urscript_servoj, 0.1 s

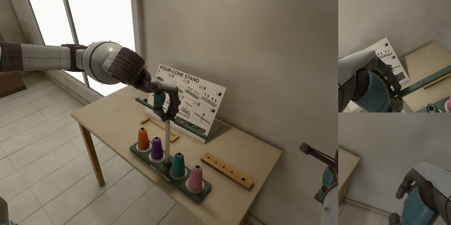R joints 88 68 -79 90 66 -49 28, 776 -497 242, -1 -1 -100, 100 0 -1, 20, tips 24 30 133, 25 87 135, 9 54 93. L joints 79 33 -71 130 34 -104 93, 575 -8 308, 4 -12 -99, -98 -19 -2, 17, tips 22 -40 153, 34 -77 154, 9 -76 154. Torso joints 520. Base. Camera 204 -492 789, 49 62 -61, 79 -61 1
servoj([1.5286, 1.1904, -1.3835, 1.5653, 1.1526, -0.8577, 0.4917]) # right
rq_move(211) # right
set_thumb([0.024, 0.030, 0.133]) # right
set_index([0.025, 0.087, 0.135]) # right
set_middle([0.009, 0.054, 0.093]) # right
servoj([1.3875, 0.5788, -1.2428, 2.2688, 0.5864, -1.8180, 1.6272]) # left
rq_move(219) # left
set_thumb([0.022, -0.040, 0.153]) # left
set_index([0.034, -0.077, 0.154]) # left
set_middle([0.009, -0.076, 0.154]) # left
set_torso([0.520])
set_base([0.000, 0.000, 0.0000])

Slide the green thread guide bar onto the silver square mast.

set_thumb([0.024, 0.029, 0.133]) # right
set_middle([0.009, 0.054, 0.092]) # right
servoj([1.3799, 0.5802, -1.2476, 2.2671, 0.5759, -1.8119, 1.6277]) # left
rq_move(252) # left
set_thumb([0.024, -0.057, 0.148]) # left
set_index([0.032, -0.069, 0.152]) # left
set_middle([0.008, -0.068, 0.151]) # left
set_base([0.000, 0.000, 0.0003])
